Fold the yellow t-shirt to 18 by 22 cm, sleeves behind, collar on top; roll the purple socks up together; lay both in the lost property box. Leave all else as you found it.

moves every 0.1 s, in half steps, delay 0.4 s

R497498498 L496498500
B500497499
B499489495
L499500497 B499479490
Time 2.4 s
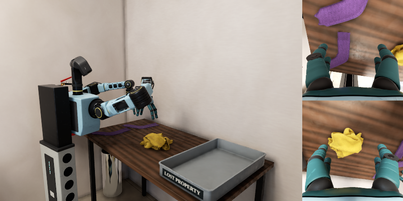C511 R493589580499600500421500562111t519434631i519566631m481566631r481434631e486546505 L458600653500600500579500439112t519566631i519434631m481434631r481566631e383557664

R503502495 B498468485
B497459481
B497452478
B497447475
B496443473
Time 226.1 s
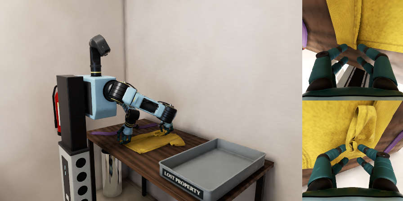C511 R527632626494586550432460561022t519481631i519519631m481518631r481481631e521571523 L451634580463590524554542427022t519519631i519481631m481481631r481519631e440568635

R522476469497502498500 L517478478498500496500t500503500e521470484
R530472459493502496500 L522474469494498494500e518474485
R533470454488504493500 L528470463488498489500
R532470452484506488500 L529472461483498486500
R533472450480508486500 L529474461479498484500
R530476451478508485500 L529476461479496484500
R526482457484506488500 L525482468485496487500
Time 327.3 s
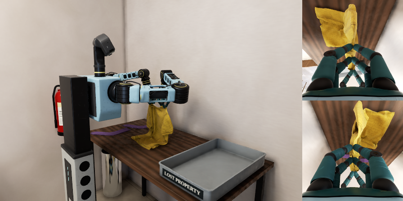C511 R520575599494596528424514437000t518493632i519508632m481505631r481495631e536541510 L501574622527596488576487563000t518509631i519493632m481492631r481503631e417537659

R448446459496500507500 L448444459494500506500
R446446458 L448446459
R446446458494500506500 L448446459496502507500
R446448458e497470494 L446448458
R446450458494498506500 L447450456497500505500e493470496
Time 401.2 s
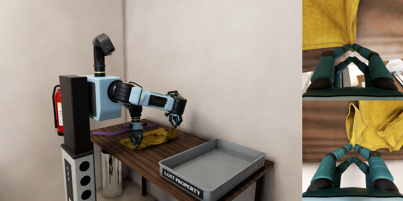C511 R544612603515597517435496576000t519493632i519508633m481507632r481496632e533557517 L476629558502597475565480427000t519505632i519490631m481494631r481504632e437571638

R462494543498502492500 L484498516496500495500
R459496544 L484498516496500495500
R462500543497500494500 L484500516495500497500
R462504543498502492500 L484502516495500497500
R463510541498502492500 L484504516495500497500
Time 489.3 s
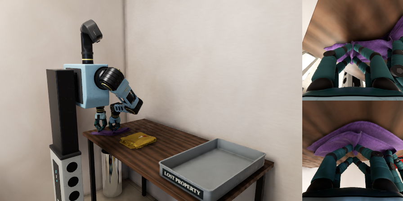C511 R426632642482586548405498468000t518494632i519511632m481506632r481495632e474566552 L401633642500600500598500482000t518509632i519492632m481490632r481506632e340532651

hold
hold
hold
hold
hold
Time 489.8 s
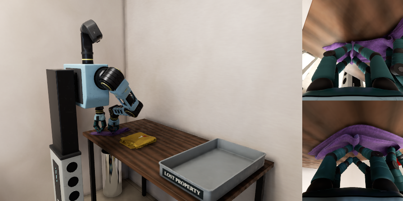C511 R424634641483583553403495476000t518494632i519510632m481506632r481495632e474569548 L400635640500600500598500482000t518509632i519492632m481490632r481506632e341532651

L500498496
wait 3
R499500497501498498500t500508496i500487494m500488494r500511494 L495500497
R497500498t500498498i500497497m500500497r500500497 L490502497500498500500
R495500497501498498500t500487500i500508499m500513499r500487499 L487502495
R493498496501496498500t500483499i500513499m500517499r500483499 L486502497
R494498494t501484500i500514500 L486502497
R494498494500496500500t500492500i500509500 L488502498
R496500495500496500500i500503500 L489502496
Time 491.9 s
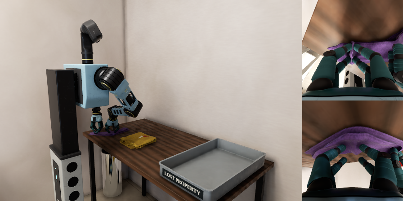C511 R422634640481583553404497471030t518477631i519523631m481523631r481477631e473569548 L393637639500600500599500483000t518509632i519492632m481490632r481506632e338530649

R500494496 Lt501484492i500524486m500525486r500477486
R503490495501498498500 L497500498t501497496i500508494m500510494r500493494
R504486493 L494500499t500511499i500490498m500492498r500512498
R506486494 L492500498t500516499i500483499m500485499r500519499
R507486492 L492500498t500518501i500480501m500482500r500520500
R506486494500498500500 L494500499t500510501i500487501m500488501r500513501
R506486494 L494500499t500503500i500495500m500495500r500505500
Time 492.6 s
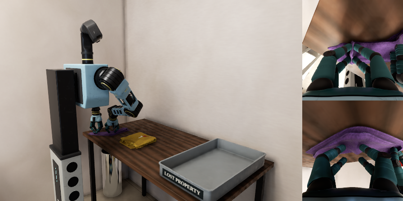C511 R422634640481583553405497470029t518477631i519523631m481523631r481477631e474569548 L393637639500600500599500483000t518509632i519492632m481490632r481506632e337530649

R504486493501498498500 L494500499t500499500
R504486493 L494500499
R506486494501498498500 L494500499
R506486494 L494500499
R506486494500498500500 L494500499
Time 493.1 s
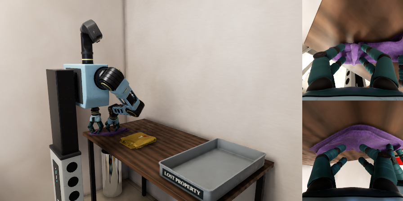C511 R423631639481583553405498469029t518477631i519523631m481523631r481477631e476569548 L391637639500600500599500483035t518526631i519475631m481475631r481525631e337529648

R504486493 L494500499
R504488493500498500500 L494500499
R503492495
hold
hold
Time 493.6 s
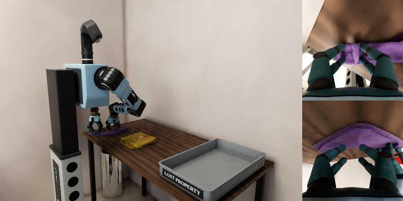C511 R424628638481583553405499468029t518477631i519523631m481523631r481477631e479568547 L390637640500600500599500483034t518525631i519475631m481474631r481525631e336529648

L499498497
hold
R502498497 Lt500506500i500494500m500494500r500506500
R507494495500494500500 L499498497t500509500i500491500m500491500r500509500
R515492494499490497500 L499496497m500492500r500508500
R526488491499482497500 L498494496
R535484490498476496500 L498492495502502501500
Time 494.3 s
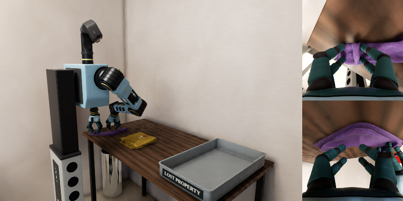C511 R425627637481583553406499467029t518477631i519523631m481523631r481477631e480567547 L389638640500600500599500483034t518525631i519475631m481474631r481525631e336528648

R544482488497470498500
R546482487497470498500 L498494495
R550484485497470498500 L496496495500500500500
R549486482497470498500
R552486481497470498500 L496498495498500499500
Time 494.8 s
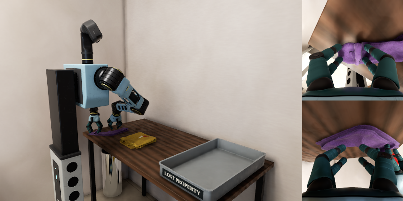C511 R429625636477584550409500458029t518477631i519523631m481523631r481477631e484565546 L389637640500600500598500483051t518534631i519467631m481466631r481533631e335528648

R554486482497470498500 L497498494499500497500
R556486481498470499500 L495498493
R559486481499470497500 L495500493499500497500
R560488479499470497500 L494500494499500497500
R556490479498472499500 L496500495
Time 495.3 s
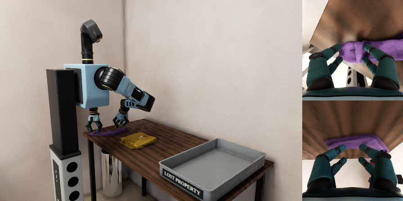C511 R439622633468585541421500439029t518477631i519523631m481523631r481477631e493560544 L388636639500600500598500482051t518534631i519466631m481466631r481534631e335527647

R547490483498478499500 L496500495499500497500
R533494486498484499500
R518496492 L498500495501500498500
R507498495
hold
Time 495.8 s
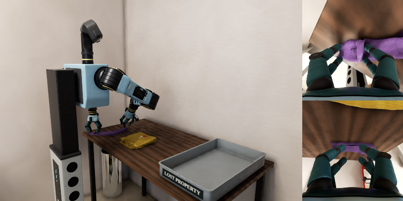C511 R452619630461586533437501423029t518477631i519523631m481523631r481477631e499557541 L387636638502600499598498482051t518534631i519466631m481466631r481534631e334526646

L499498497
hold
hold
L501502498
L501506498
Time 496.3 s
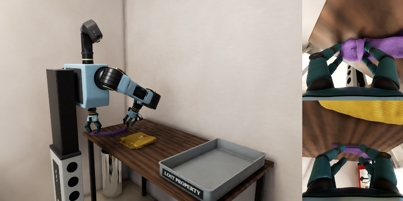C511 R457619628459587529442500418029t518477631i519523631m481523631r481477631e500556540 L387636638503600500598497482051t518534631i519466631m481466631r481534631e333526646

L501508498
L499508497
L499508497
L499508497
hold
L499498497
hold
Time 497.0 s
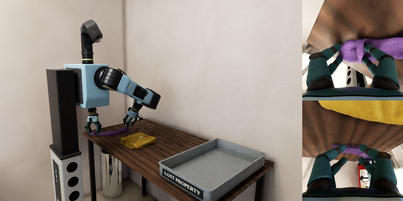C511 R457619628459587529442500418029t518477631i519523631m481523631r481477631e500556540 L387638638503600500598497482051t518534631i519466631m481466631r481534631e334527647

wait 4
Lt500499500i500501500m500501500r500499500
L501500498t500495500i500505500m500505500r500495500
L504502498
L505502498t500495500i500505500m500505500r500495500
L506502497t500495500i500505500m500505500r500495500
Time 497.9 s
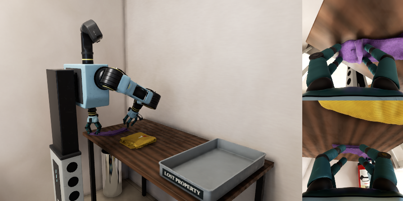C511 R457619628459587529442500418029t518477631i519523631m481523631r481477631e500556540 L387638638503600500598497482051t518534631i519466631m481466631r481534631e334527647

L506500497t500495500i500505500m500505500r500495500
L506502497t500495500i500505500m500505500r500495500
L506502497t500495500i500505500m500505500r500495500
L506502497t500495500i500505500m500505500r500495500
L506502497t500495500i500505500m500505500r500495500
L506500497t500495500i500505500m500505500r500495500
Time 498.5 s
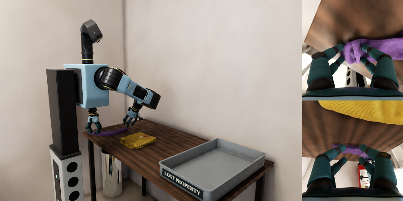C511 R457619628459587529442500418029t518477631i519523631m481523631r481477631e500556540 L388638638503600500598497482038t518527631i519473631m481472631r481528631e335528647

Lt500495500i500505500m500505500r500495500
L505502496t500495500i500505500m500505500r500495500
L506502497t500495500i500505500m500505500r500495500
L506502497t500495500i500505500m500505500r500495500
L506502497t500495500i500505500m500505500r500495500
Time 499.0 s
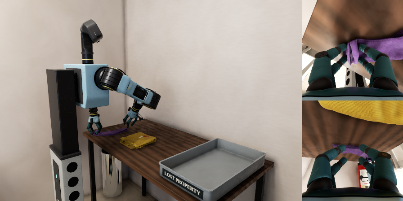C511 R457619628459587529442500418029t518477631i519523631m481523631r481477631e500556540 L390638637503600500598497482025t518521631i519479631m481478631r481522631e336529648

L505502496t500495500i500505500m500505500r500495500
L504502498t500495500i500505500m500505500r500495500
Lt500495500i500505500m500505500r500495500
Lt500495500i500505500m500505500r500495500
Lt500498500i500506500m500506500r500495500
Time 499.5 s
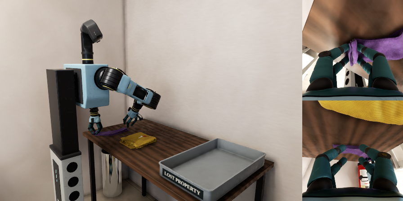C511 R457619628459587529442500418029t518477631i519523631m481523631r481477631e500556540 L392638637503600500598497482012t518514631i519486631m481485631r481515631e336529648

Lt500499499i500507499m500507499r500494499
Li500508499m500507499r500493499
Li500503499r500498499
Lt500493498i500509496m500509496r500491497
L499504497500500500500t500489496i500515492m500515492r500485493
Lt500486494i500519490m500519490r500480491
Lr500481491
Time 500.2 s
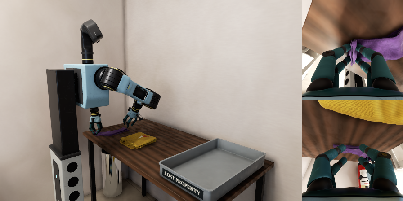C511 R457619628459587529442500418029t518477631i519523631m481523631r481477631e500556540 L392638637503600500598497482005t518512632i519491633m481490633r481511632e337530648

hold
L497502498
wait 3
L499498497
L499494497502500505500
L502490497503500511500
L506484497504498518500
L512476495504498525500
L519472495505500528500
L520472493506500531500
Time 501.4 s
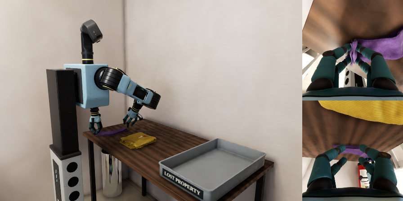C511 R457619628459587529442500418029t518477631i519523631m481523631r481477631e500556540 L392638637502600500598498482003t518511631i519491632m481491632r481511632e337530648

L523478492507500532500
L526484491506500533500
L528492491506500533500
L532498493506500533500
L532502493506500533500
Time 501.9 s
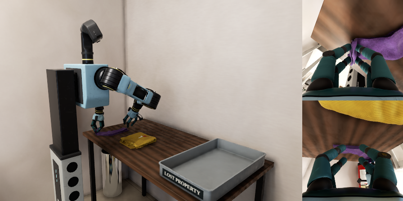C511 R457619628459587529442500418029t518477631i519523631m481523631r481477631e500556540 L395633637483599503597517483003t518510631i519491632m481491632r481511632e342534652

L532504493507500532500
L530508492508500530500
L528512491508500527500
L523512492504500521500
L516510493503500515500
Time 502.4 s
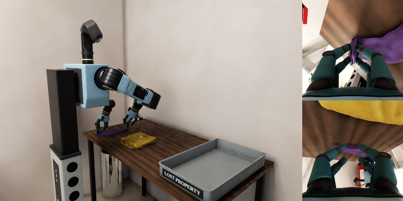C511 R457619628459587529442500418029t518477631i519523631m481523631r481477631e500556540 L401632636459591506590542484003t518510631i519490632m481491632r481510631e358544656

L507506495
Li500520490
hold
hold
L505496496499502490500t500491496i500517491m500517491r500485493
